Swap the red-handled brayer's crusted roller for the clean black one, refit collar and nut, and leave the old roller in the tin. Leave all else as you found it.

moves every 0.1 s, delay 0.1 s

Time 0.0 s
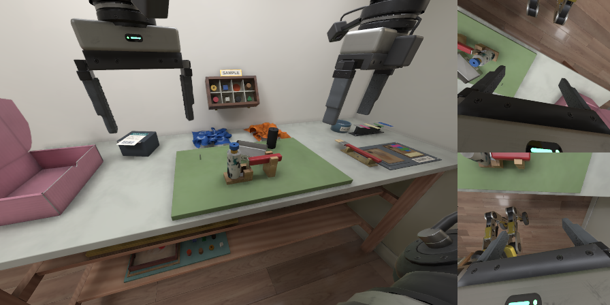C531 R557523321500600500587500549110e600485265 L467523311500600500413500451110e431482250

hold
R500497500 L500497500
R500491500e500491500 L500491500e500491500
R500484500e500483500 L500484500e499482500
R500478500e500478500 L500478500e500478500
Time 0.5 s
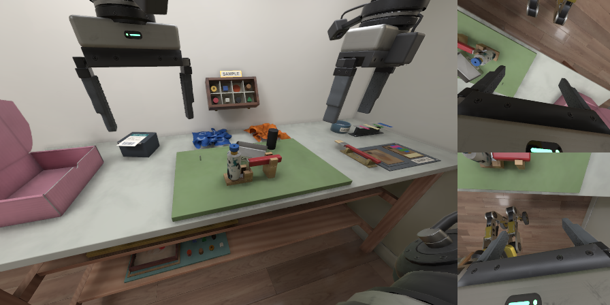C531 R557523321500600500587500549110e600484265 L467522311500600500413500451110e431482250

R500474500e499477500 L500474500e502478500
R500475500e499478500 L500475500e502479500
R500479500e500480500 L500479500e500480500
R500481500e500480500 L500481500e500480500
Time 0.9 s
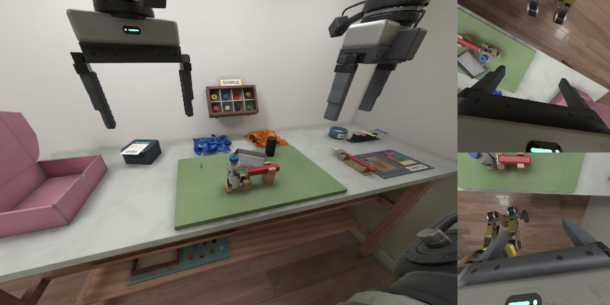C531 R557521321500600500587500549110e599484265 L467521311500600500413500451110e432482250

R500481500e500480500 L500481500e500480500
R500482500e501481500 L500482500e499481500
R500487500e502483500 L500487500e497482500
Le498490500
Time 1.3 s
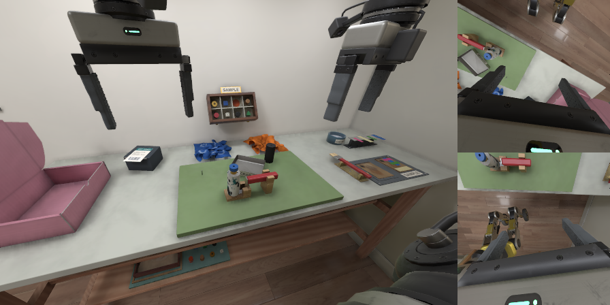C531 R557523321500600500587500549110e600484265 L467522311500600500413500451110e431482250

hold
hold
hold
hold
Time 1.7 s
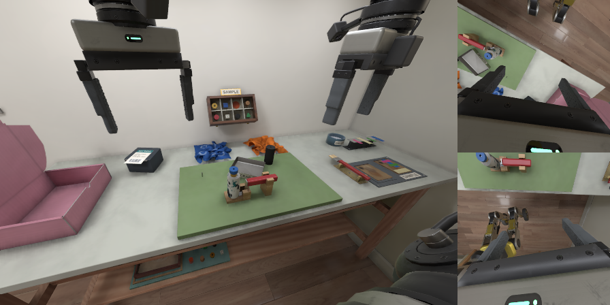C531 R557523321500600500587500549110e600485265 L467523311500600500413500451110e431482250

B501500499
B507500490
B518500474
B530499457
R500501502 L500501503 B540498445
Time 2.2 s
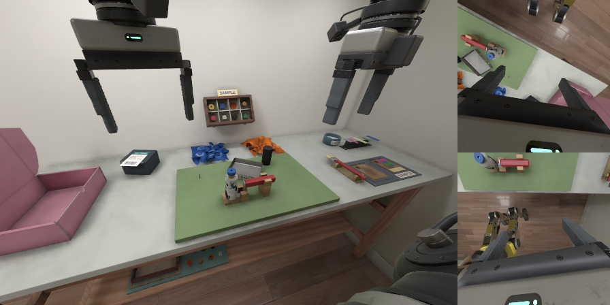C531 R557523321500600500587500549110e600485266 L467523311500600500413500451110e431482254

R501501501 B545497437
B546497435
L501500500 B543498439
B537498447
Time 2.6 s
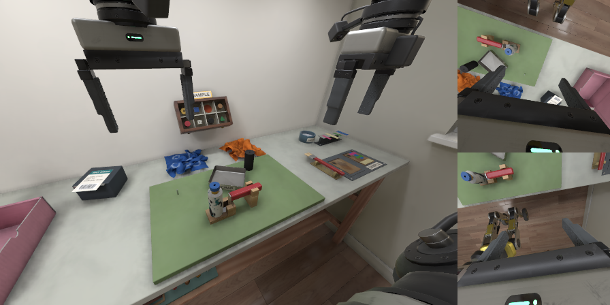C531 R557523321500600500587500549110e600485265 L467523311500600500413500451110e431482254

B528499459
B517499475
R500499499 L500499498
R499499499
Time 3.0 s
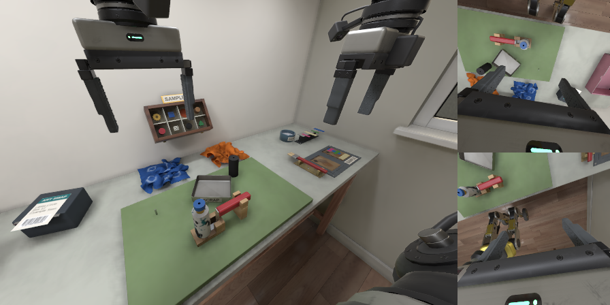C531 R557523321500600500587500549110e600485265 L467523311500600500413500451110e432482250

hold
hold
hold
hold
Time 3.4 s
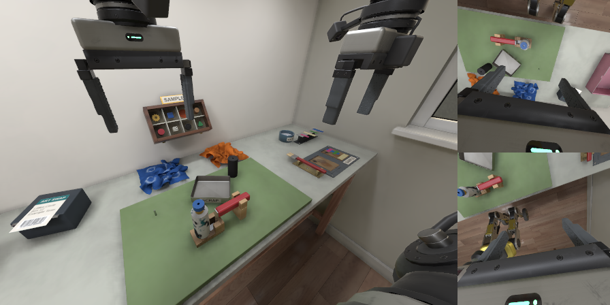C531 R557523321500600500587500549110e600485265 L467523311500600500413500451110e431482250

hold
hold
R502501501
R505502501500501502500
R508504502500502503500
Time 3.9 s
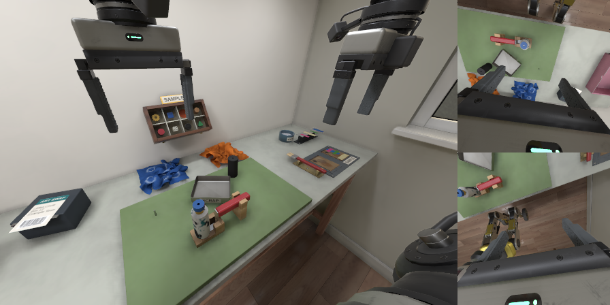C531 R558524321499600500588501548110e601486265 L467523311500600500413500451110e431482250

R512507503500503504500
R515510504499503505500e515519500
R517513504499503506500e518524502
R516517505499503507500e518527502
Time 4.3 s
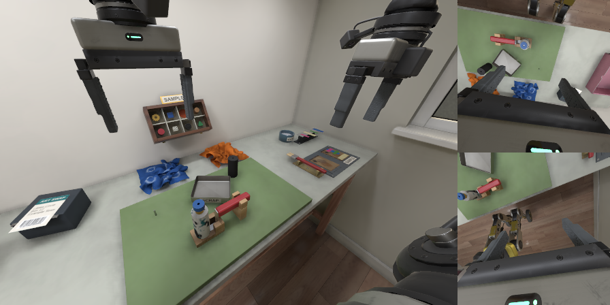C531 R564528323491600499589508544110e607494265 L467523311500600500413500451110e431482250

R515521506498503508500e518531505
R512525508498501508500e517535508
R508528509497500507500e514536512
R502529510497499507500e511537515
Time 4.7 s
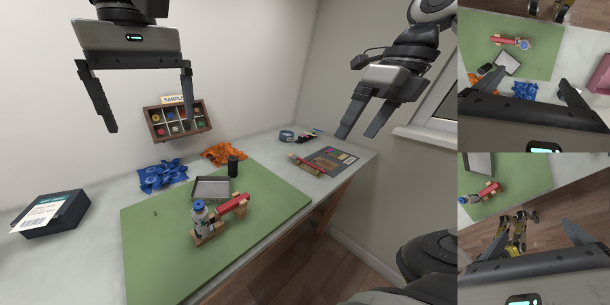C531 R569539326479598496589521542110e614509269 L467523311500600500413500451110e431482251

R496530511497497506500e507537520
R489530512497494505500e503537525
R483529513498493504500e498534529
R478526513498491502500e494529530
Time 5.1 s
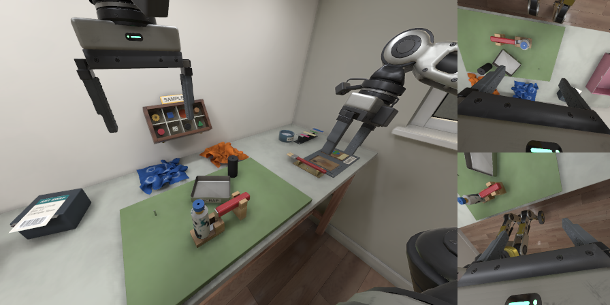C531 R565552331471595490583530547110e616525279 L467523311500600500413500451110e431482250

R474522513499490500500e490524533
R471518513501490498500e487518533
R470513513502489497500
R470510512503489495500
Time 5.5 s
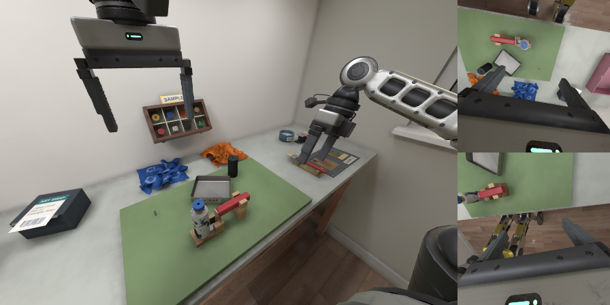C531 R552560337475596486575528560110e610533294 L467523311500600500413500451110e431482250

R471506511504489494500e480502529 Le500500501
R474502510505490493500e480495524
R475498511507490492500e478489524
R479497509506491492500e481490520
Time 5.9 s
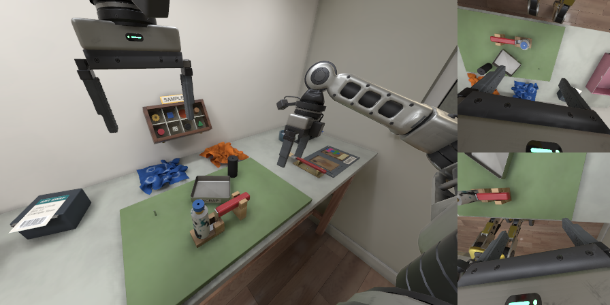C531 R541561342487599490567516573110e601532306 L467523311500600500413500451110e431483251

R484496507506493493500e484491515
R487496507506495494500e486490512
R490496506505496495500e489492509
R493496504503497496500e492492506
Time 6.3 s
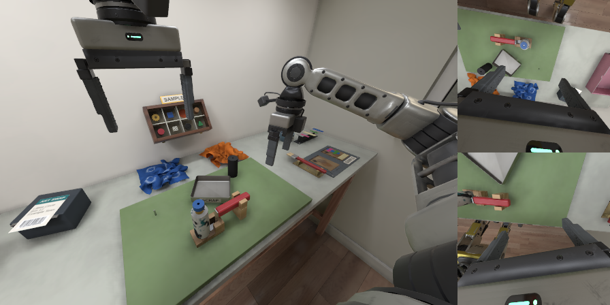C531 R535560345498600498561503579110e595528311 L467523311500600500413500451110e431483251

R496497502502498498500
R498499501
R499500500501500500500
hold
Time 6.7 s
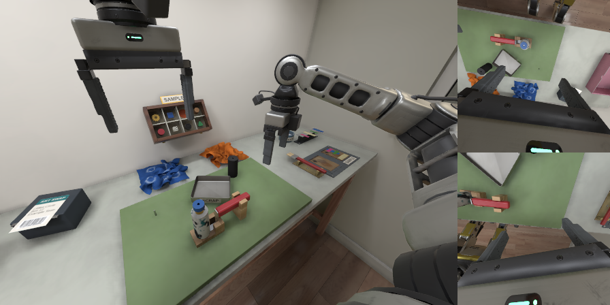C531 R533559345500600500560500580110e593527312 L467523311500600500413500451110e431483251

hold
hold
L502508500500504500460
L505516500500508500460
L507524501500512500460
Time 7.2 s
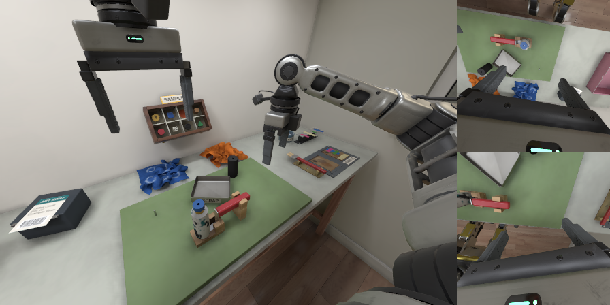C531 R533559345500600500560500580110e593527312 L468525311500600500411500455077e430484251

L509529501500516500480
L509531501500517500500e497509507
L509531501500517500500e498509507
L510531501500517500500e498511509
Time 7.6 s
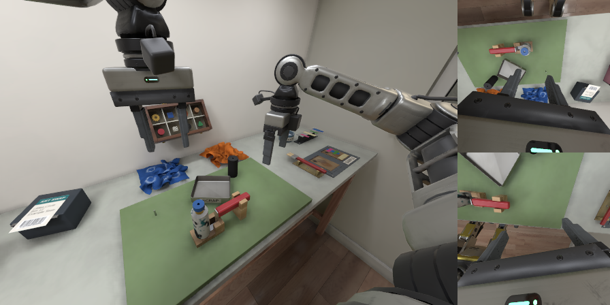C531 R533559345500600500560500580110e593527312 L472538312500600500403500477050e429488255

L510531501500516500500e498512510
L509532501500516500500e498513510
L509532501500517500500e499514510
L510531501500517500500e501515510
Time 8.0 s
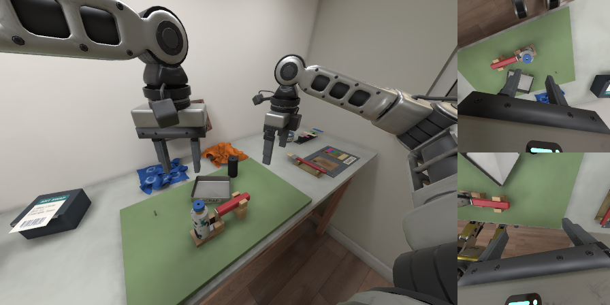C531 R533559345500600500560500580110e593527312 L476552312500600500400500503050e428494259

L509530501500516500500e501514509
L507525501500513500500
L506519501500509500500
L503510500500505500500
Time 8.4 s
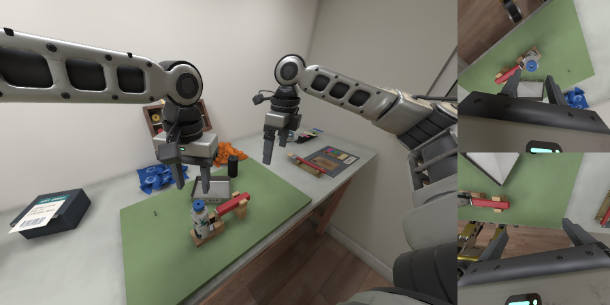C531 R533559345500600500560500580110e593527312 L480564313500600500403500524050e429499263

hold
hold
hold
hold
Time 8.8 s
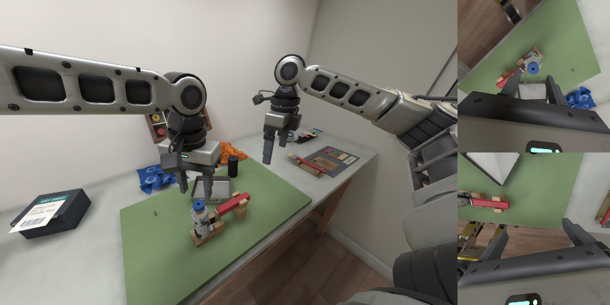C531 R533559345500600500560500580110e593527312 L480566313500600500404500527050e429500263

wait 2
L500500500500522500500
L500500500500543500500e495509503
L500501500500550500500
L501500500500551500500e496510504
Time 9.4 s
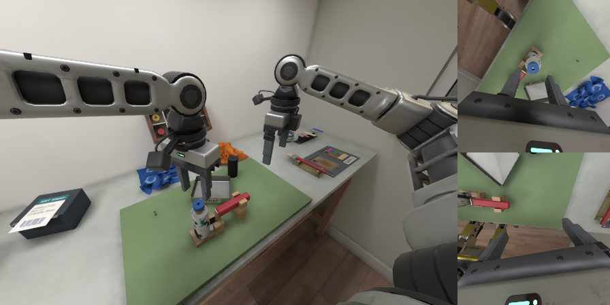C531 R533559345500600500560500580110e593527312 L480565313500600500423500564050e427503264

L500500500500551500500
L500500500500550500500e496509503
L500501500500550500500
L500500500500551500500e497509503
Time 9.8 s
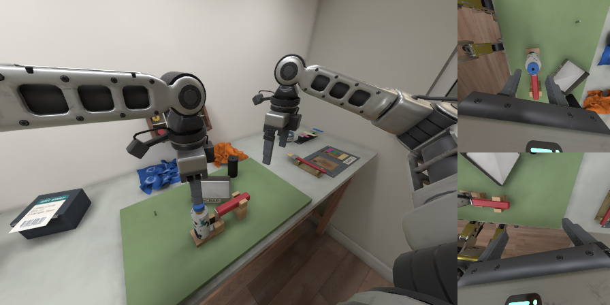C531 R533559345500600500560500580110e593527312 L480566313500600500489500599050e425508266

L499500500500551500500
L500500500500551500500e498508502
L500500500500551500500
L500500500500550500500
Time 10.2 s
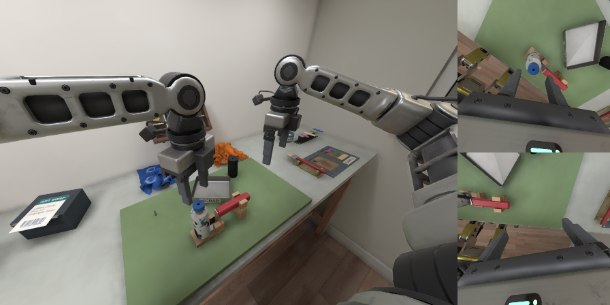C531 R533559345500600500560500580110e593527312 L480565313500600500562500578050e424511267

L500500500500550500500e499506502
L500500500500551500500
L500500500500551500500
L500501500500551500500e500506502
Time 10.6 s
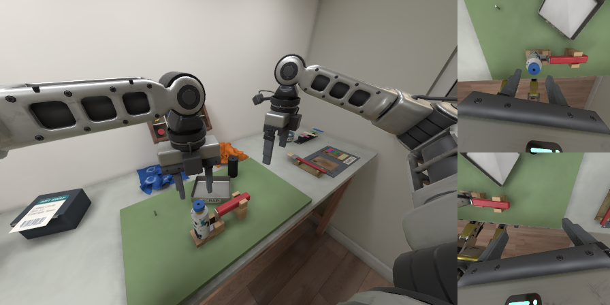C531 R533559345500600500560500580110e593527312 L480565313500600500599500512050e423515268

L500500500500551500500
L500500500500547500500
L500500500500529500500
L500500500500510500500
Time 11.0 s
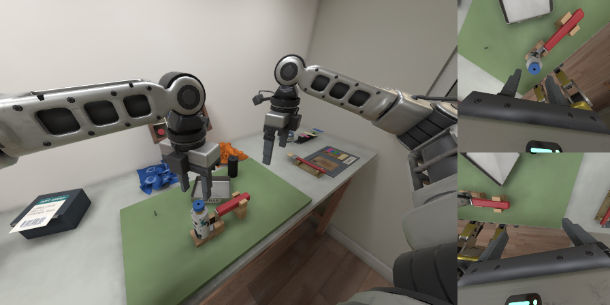C531 R533559345500600500560500580110e593527312 L480566313500600500583500445050e423518269

hold
hold
hold
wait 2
L500506500
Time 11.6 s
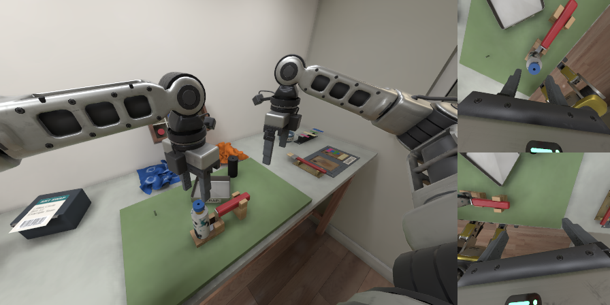C531 R533559345500600500560500580110e593527312 L480566313500600500581500442050e423518269

L501512500e499503500
L501520499e499506501
L501523499
L500521500
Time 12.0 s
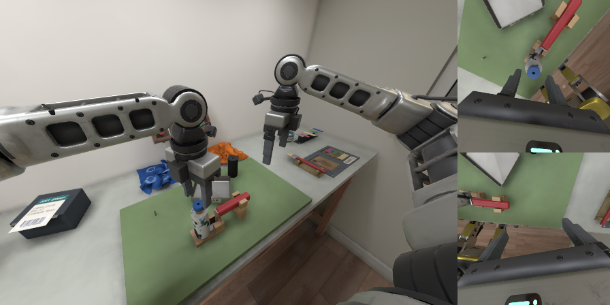C531 R533559345500600500560500580110e593527312 L480573312500600499581500442050e423521269

L500515500
L500508500
hold
hold
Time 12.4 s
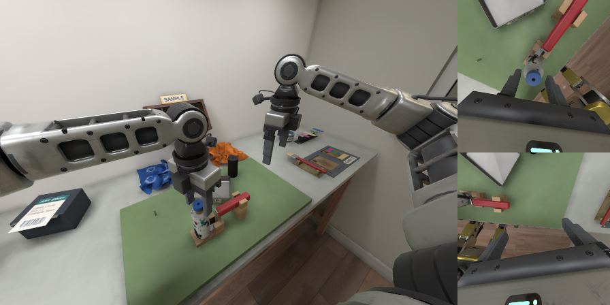C531 R533559345500600500560500580110e593527312 L480578312500600500581500442050e422523270

L500500500501500500472
hold
hold
hold
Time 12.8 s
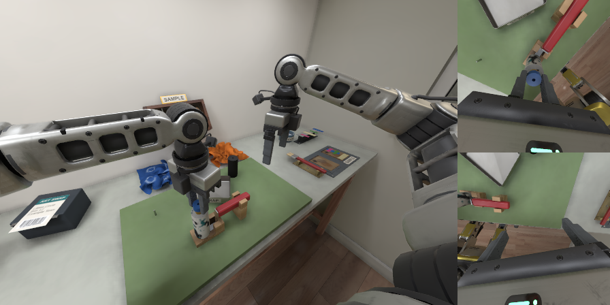C531 R533559345500600500560500580110e593527312 L480578312500600500582500442028e422523269

hold
L500500500500500500492
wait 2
L500500500500478500504
L500500500500454500500e500495499
L500500500500446500500
L500500500500446500500e501493499
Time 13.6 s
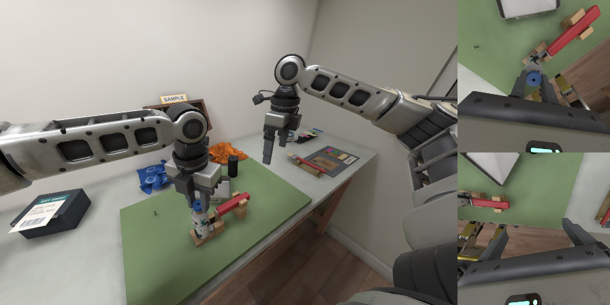C531 R533559345500600500560500580110e593527312 L480578312500600500598500482028e422522269

L500500500500445500500
L500500500500445500500e503493500
L500500500500446500500
L500500500500446500500e502492499
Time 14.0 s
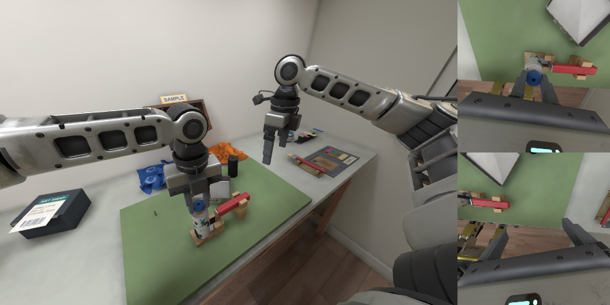C531 R533559345500600500560500580110e593527312 L480578312500600500580500560028e423519269

L500500500500445500500
L500500500500445500500
L500500500500446500500e502491498
L500500500500446500500
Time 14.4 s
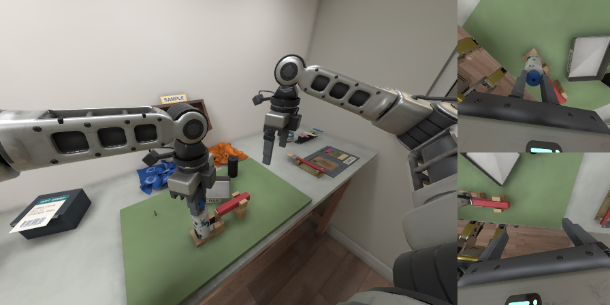C531 R533559345500600500560500580110e593527312 L480578312500600500509500600028e424515268

L500500500500446500500
L500500500500446500500e504490498
L500500500500445500500
L500500500500445500500e504490498
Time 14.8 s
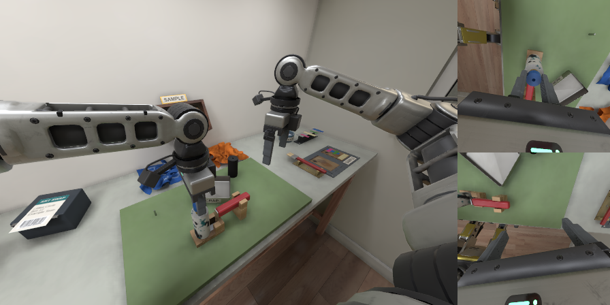C531 R533559345500600500560500580110e593527312 L480577312500600500433500574028e425511267

L500500501500446500500
L500500501500446500500e505489497
L500500500500446500500
L500500500500446500500e506488497
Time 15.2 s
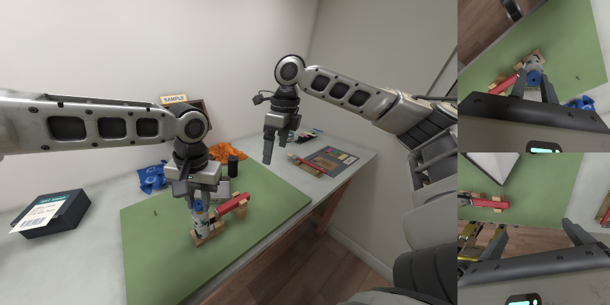C531 R533559345500600500560500580110e593527312 L480577312500600500400500501028e427507266

L500500500500445500500
L500500500500445500500e508487496
L500500500500446500500
L500500500500446500500
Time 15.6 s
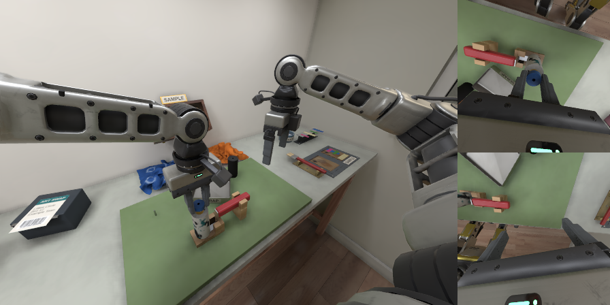C531 R533559345500600500560500580110e593527312 L480577312500600500432500427028e430501265

L500500500500446500500e510487496
L500500500500446500500
L500500500500445500500
L500499500500449500510e513488495
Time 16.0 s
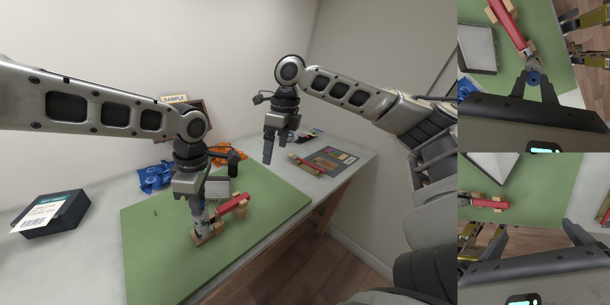C531 R533559345500600500560500580110e593527312 L480578312500600500508500400028e435497263

L500499500500469500509
L500500500500493500500
L499501500500522500500
L500500500500544500500
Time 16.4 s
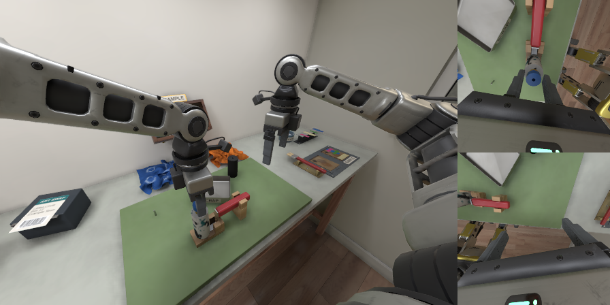C531 R533559345500600500560500580110e593527312 L480577312500600500539500408037e436495263

L500500500500553500500e489511504
L500500500500554500500
L500500500500554500500
L500500500500554500500e491512504
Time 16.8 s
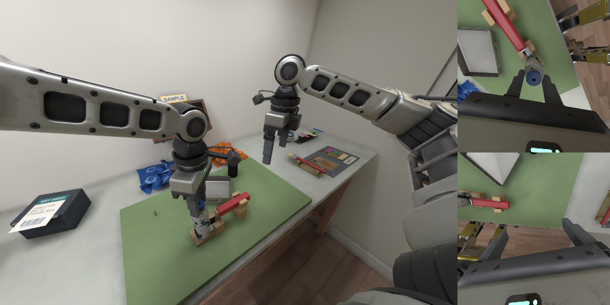C531 R533559345500600500560500580110e593527312 L480577312500600500461500408037e431501265

L500500500500554500500
L500500500500554500500e493511503
L500500500500554500500
L500500500500555500500e495510503
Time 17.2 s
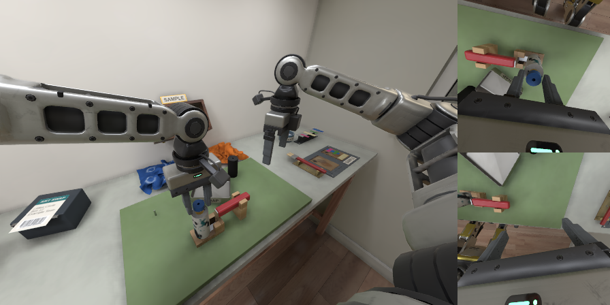C531 R533559345500600500560500580110e593527312 L480577312500600500406500466037e427506266

L500500500500555500500
L500500500500554500500
L500500500500554500500e496509502
L500500500500554500500
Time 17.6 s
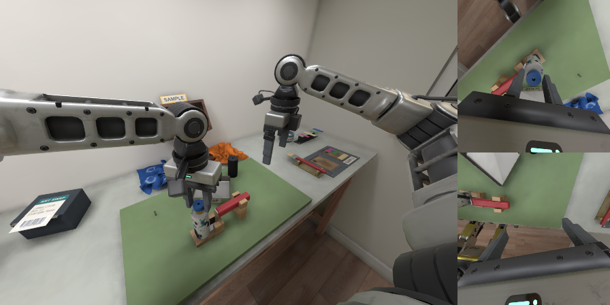C531 R533559345500600500560500580110e593527312 L480577312500600500411500546037e425511267

L500500500500554500500
L500501500500554500500e498508502
L500501500500554500500
L500500500500554500500
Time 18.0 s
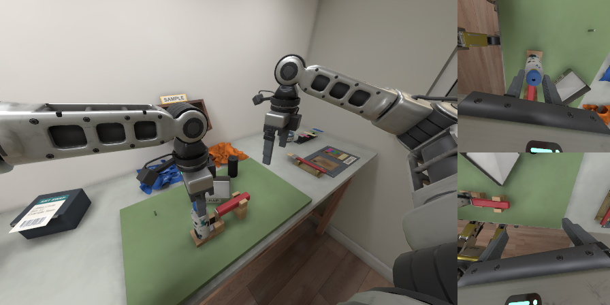C531 R533559345500600500560500580110e593527312 L480577312500600500474500597037e424515268

L500500500500554500500e498507501
L500500500500554500500
L500500500500555500500e499505501
L500500500500555500500
